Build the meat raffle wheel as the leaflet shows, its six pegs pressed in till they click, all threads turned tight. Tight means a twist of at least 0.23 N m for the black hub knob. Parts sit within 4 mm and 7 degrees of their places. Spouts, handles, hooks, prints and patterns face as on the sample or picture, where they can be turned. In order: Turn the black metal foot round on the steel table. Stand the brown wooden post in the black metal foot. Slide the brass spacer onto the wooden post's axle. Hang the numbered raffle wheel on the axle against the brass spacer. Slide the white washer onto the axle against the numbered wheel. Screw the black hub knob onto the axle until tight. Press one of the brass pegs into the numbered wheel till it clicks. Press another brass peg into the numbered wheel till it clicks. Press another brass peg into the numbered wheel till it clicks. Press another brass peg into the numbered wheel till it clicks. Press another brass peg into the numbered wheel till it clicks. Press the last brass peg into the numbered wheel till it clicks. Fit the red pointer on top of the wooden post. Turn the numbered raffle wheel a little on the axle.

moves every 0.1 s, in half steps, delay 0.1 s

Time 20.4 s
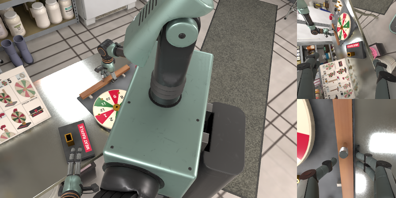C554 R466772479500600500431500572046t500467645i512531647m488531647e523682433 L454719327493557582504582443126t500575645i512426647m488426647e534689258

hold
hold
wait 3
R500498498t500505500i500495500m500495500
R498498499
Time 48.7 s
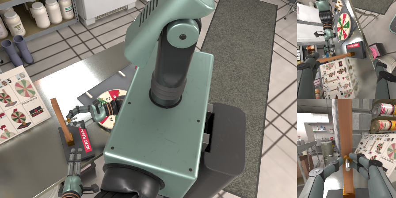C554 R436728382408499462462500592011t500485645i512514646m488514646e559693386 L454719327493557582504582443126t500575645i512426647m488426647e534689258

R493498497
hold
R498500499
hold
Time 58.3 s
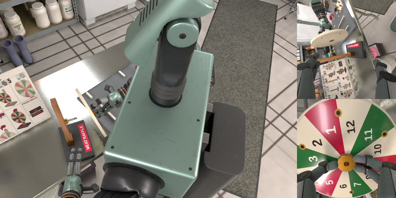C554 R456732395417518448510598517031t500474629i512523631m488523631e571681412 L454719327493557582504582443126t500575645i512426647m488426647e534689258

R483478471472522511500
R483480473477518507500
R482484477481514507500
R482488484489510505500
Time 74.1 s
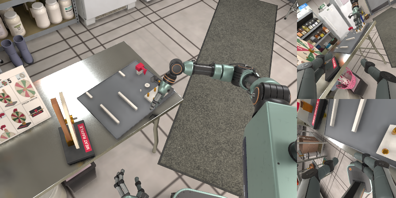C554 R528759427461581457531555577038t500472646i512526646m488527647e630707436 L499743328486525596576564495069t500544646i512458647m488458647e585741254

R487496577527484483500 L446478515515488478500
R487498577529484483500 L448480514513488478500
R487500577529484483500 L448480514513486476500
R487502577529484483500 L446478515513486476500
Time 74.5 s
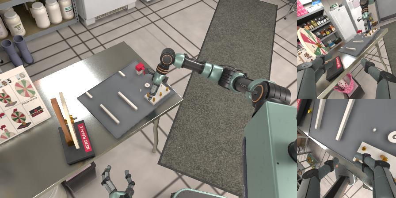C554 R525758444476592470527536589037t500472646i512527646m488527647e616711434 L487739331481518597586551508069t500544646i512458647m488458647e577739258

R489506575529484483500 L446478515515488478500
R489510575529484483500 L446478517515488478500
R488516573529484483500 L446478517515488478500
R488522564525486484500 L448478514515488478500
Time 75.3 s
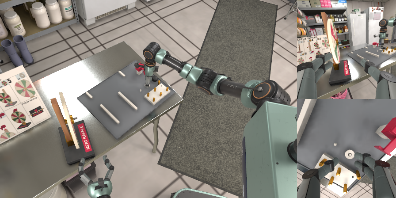C554 R522767471499600498513502599037t500472646i512527646m488527647e589710427 L464730339468507594594516531069t500544646i512458647m488458647e561733265

R502534500504500499500 L458482512512490483500
R501524498 L467486508509492486500
R501514498 L477490506505494488500
R501506498 L486492503504496493500
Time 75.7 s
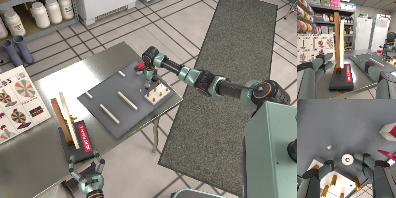C554 R522774472501600500513500599037t500472646i512527646m488527647e586710425 L456728342463504593593502537069t500544646i512458647m488458647e555729268

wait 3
Rt500499500
hold
L503496497
hold
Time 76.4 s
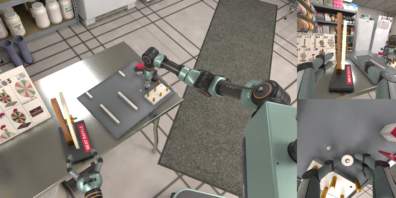C554 R522775472500600500513500599037t500472646i512527646m488527646e586710425 L454727342462504592592500538069t500544646i512458647m488458647e554728269

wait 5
R504500499t500505500i500496500m500495500
hold
R504502499500498500500t500505500i500496500 L501498498
Rt500505500i500496500m500495500
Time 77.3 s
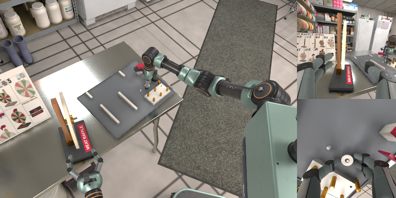C554 R522775472500600500513500599034t500474646i512525646m488525646e586710425 L454727342462504592592500538069t500544646i512458647m488458647e554729269

Rt500505500i500496500m500495500
Rt500505500i500496500
Rt500505500i500496500m500500501
Rt500501500i500496500m500501500
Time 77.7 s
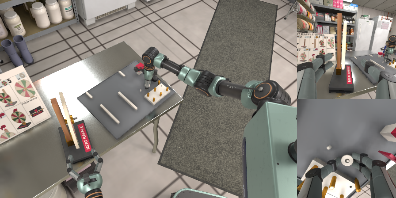C554 R522775472500600500512500599024t500479646i512520646m488520647e586710425 L454727342462503592592500538069t500544646i512458647m488458647e554729269

R502500500t500503499i500499500m500498499
R502496500t500506498i500497499m500495499
R504488499t500510496i500494498m500492498
R503478497t500510496i500493497
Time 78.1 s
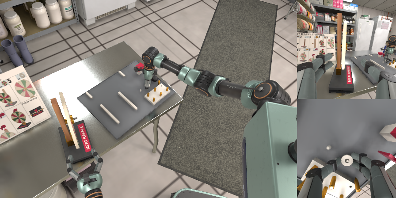C554 R522775472500600500512500599022t500480646i512519647m488520646e586710425 L454727342462504592592500538069t500544646i512458647m488458647e554729269

R501464496500500502500t500510497i500492498m500492498
R498456492501498506500
R490456486501496512500
R484462475502492516500
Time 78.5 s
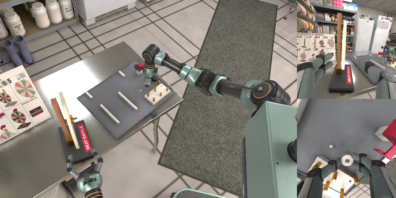C554 R521769472499600500511500599021t500481645i512519647m488519647e588710426 L454727342462504592592500538069t500544646i512458647m488458647e554729269

R474468467502488524500 L501498498
R470476460503484530500
R465480455504482534500
R462482451502482534500
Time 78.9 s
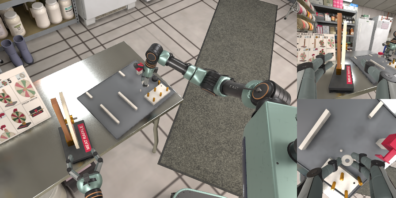C554 R516763466483599501503499600021t500481645i512519647m488519647e596713428 L454727342462504592592500538069t500544646i512458647m488458647e554729269

R457482450502482534500
R457482448502482534500
R455482447502482534500
R455482447502482534500
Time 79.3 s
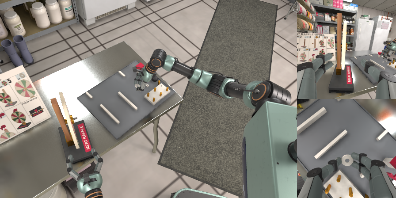C554 R506759456460592500491496600021t500481645i512519647m488519647e603716427 L454727342462504592592500538069t500544646i512458647m488458647e554729269

R452482446504482534500
R452484444504482536500
R449482442502480536500
R449482440502480534500
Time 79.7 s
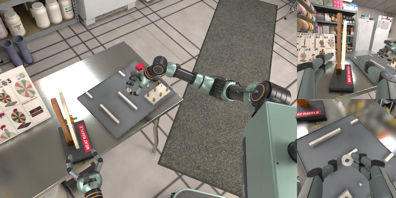C554 R496756446439579496480490597021t500481645i512519647m488519647e606720424 L454727342462504592592500538069t500544646i512458647m488458647e554729269

R446480439502482534500
R446480435502482534500
R445478433502482534500
R446476435504484534500
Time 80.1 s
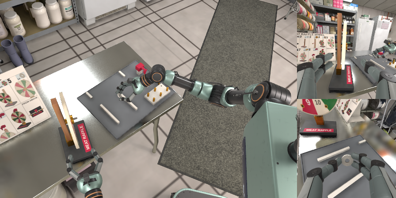C554 R484752433423563488470482594020t500481645i512519647m488519647e605725417 L454727342462504592592500538069t500544646i512458647m488458647e554729269

R447474432502484534500
R446470428502484536500
R446468426502484534500
R447466422504484534500
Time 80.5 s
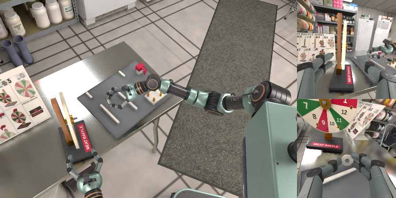C554 R472747420412543479465472590020t500481645i512519647m488519647e600729409 L454727342462504592592500538069t500544646i512458647m488458647e554729269

R449460424504484536500
R453458423504484536500
R455454422502484536500
R457452422504486534500
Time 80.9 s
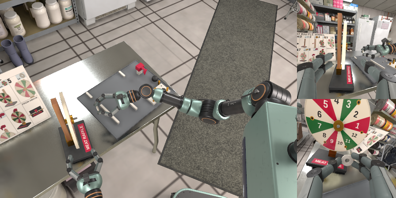C554 R461739404407521470464461585020t500481645i512519647m488519647e592731399 L454727342462504592592500538069t500544646i512458647m488458647e554729269

R462454433503490530500
R468462444504492524500
R476474460501494514500
R482484475502496508500
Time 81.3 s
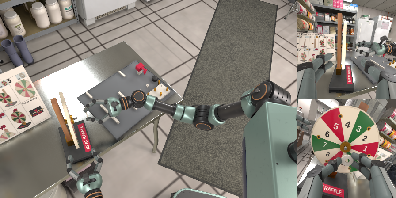C554 R452730391407503463467452581020t500481645i512519647m488519647e584730391 L454727342462504592592500538069t500544646i512458647m488458647e554729269

R487494487
R490498494
R495498497
R497498497
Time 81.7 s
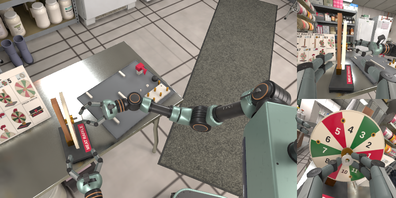C554 R448729387408500461467450580020t500481645i512519647m488519647e580728389 L454727342462504592592500538069t500544646i512458647m488458647e554729269

hold
hold
R502496500t500509497i500492497
hold
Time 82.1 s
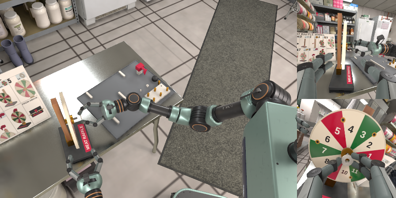C554 R448729387408500462467450580020t500481645i512519647m488519647e579728389 L454727342462504592592500538069t500544646i512458647m488458647e554729269

hold
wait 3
R504496499
hold
hold
